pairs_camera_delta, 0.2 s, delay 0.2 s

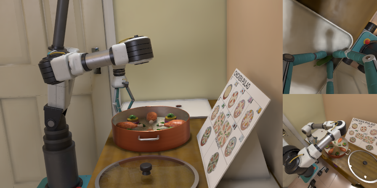R -95 103 1733, 6 97 25, -100 4 8, 16, tips 0 -15 200, 12 7 199, -12 7 200. Base. Camera 549, -7 -97 -25

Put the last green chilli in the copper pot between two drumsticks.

position x=+0 y=-29 z=-12 rotation rx=-0.1 ry=-1.9 rz=-0.4 grip=-2 thumb thumb_x=+0 thumb_y=+1 thumb_z=+0 index index_x=-1 index_y=-1 index_z=-1 middle middle_x=+2 middle_y=-2 middle_z=-1 | base forward=+0 left=+0 turn_left=+0.0
